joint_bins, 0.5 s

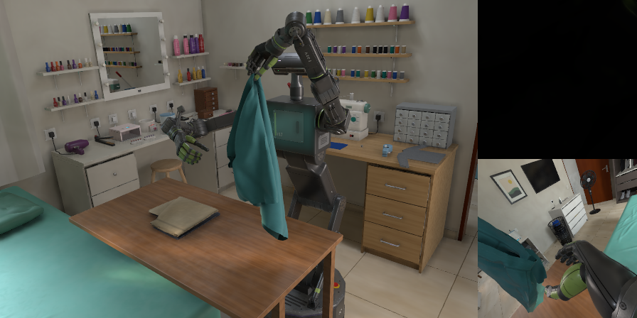R joints 73 42 -54 75 -58 61 -158, 570 -106 1174, -34 83 -44, 92 38 0, 60, tips 15 9 125, 21 84 125, 4 85 125, -13 85 121, -28 87 109. L joints 124 13 -43 27 111 -116 -92, 494 116 1466, 46 -39 -80, 63 77 -2, 0, tips 15 -44 124, 22 -53 126, 3 -48 124, -12 -46 122, -28 -49 109. Torso joints 458. Base. Camera 1557 911 1644, -72 -61 -34, -63 78 -5

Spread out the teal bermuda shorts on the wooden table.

140 108 129 93 136 160 103 159 128 128 128 128 128 128 128 128 128 128 128 128 128 128 128 138 138 75 147 177 132 98 0 128 128 128 128 128 128 128 128 128 128 128 128 128 128 128 129 128 128 128
